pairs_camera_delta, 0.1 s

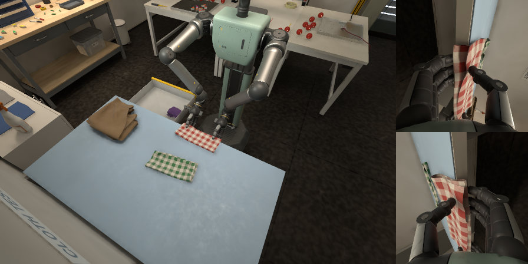R -68 -41 1315, -42 91 -2, 25 14 96, 19, tips 0 -21 145, 23 18 146, 0 16 147, -23 18 147. L 109 40 1258, -46 87 -17, -19 -29 -94, 21, tips 0 22 145, 23 -20 146, 0 -17 147, -23 -18 147. Base. Camera 1824, 0 -60 -80

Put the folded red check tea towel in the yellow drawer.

R: position x=-1 y=+0 z=-4 grip=-19 thumb thumb_x=+0 thumb_y=+5 thumb_z=+0 index index_x=+0 index_y=-5 index_z=+0 middle middle_x=+0 middle_y=-6 middle_z=+0 ring ring_x=+0 ring_y=-5 ring_z=+0 | L: position x=+0 y=-2 z=-3 rotation rx=+1.7 ry=+0.7 rz=-0.5 grip=-10 thumb thumb_x=+0 thumb_y=-6 thumb_z=+0 index index_x=+0 index_y=+4 index_z=+0 middle middle_x=+0 middle_y=+6 middle_z=+0 ring ring_x=+0 ring_y=+5 ring_z=+0 | base forward=+0 left=+0 turn_left=+0.0
